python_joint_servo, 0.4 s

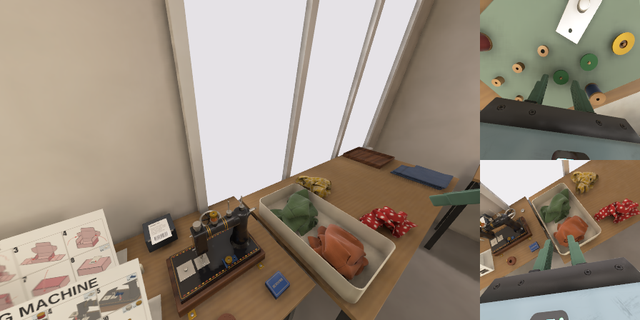R joints 132 96 -89 128 -86 78 22, 376 -409 1249, 66 17 -73, 24 -97 -1, 30. L joints 105 133 -126 78 -87 58 -65, -63 746 845, 0 1 -100, -19 -98 -1, 45. Torso joints 508. Base. Camera 118 1 1463, 89 2 -45, 2 -100 0
right.servo_j([2.311, 1.669, -1.547, 2.242, -1.498, 1.356, 0.378])
right.gripper.move(0.030)
left.servo_j([1.841, 2.313, -2.192, 1.357, -1.518, 1.014, -1.139])
left.gripper.move(0.045)
torso.move(0.508)
base.move(0.000, 0.000, 0.000)

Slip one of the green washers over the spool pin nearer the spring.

left.servo_j([1.867, 2.302, -2.233, 1.343, -1.523, 0.990, -1.135])
